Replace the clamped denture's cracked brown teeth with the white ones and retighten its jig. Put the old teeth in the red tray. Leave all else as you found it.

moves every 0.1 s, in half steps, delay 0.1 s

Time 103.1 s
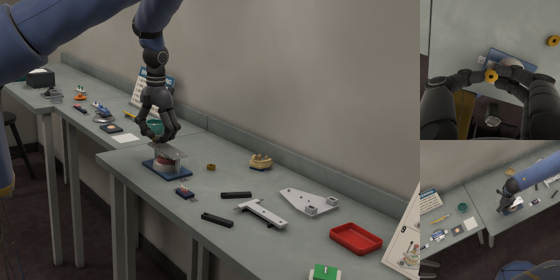C520 R461633602500600500587500450017t500480658i515519660m485520660e492487516

R496498499500406500500t500502500i500497499m500497499e489484504
R496496497500406500500t500500499i500501500m500499500
R496496497498416500500t500499500i500502500m500502500
R498498500498454500500t500497500i500503500m500503500
R498498502500486500500t500496500i500503499m500505499
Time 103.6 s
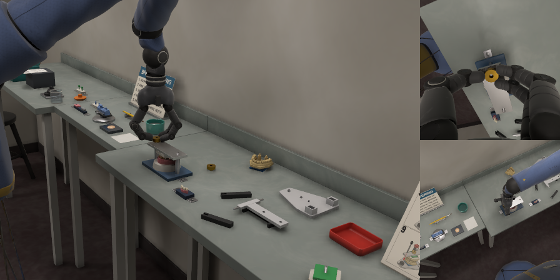C520 R461633602500600500594500534019t500479658i515521661m485520661e488482518

Rt500495500i500504500m500504500
Rt500497500i500504500
hold
R496498501500506498500t500499501
R498498502500520498500
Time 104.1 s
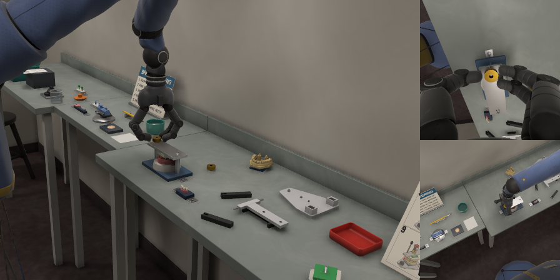C520 R461633602500600500592500540029t500474658i515525661m485525660e488482518

R498498502500538500500e507508497
R498498502500566500500i500500499
R498498502500588500500e515520492
R498498502502594500500
R498496502502596500500
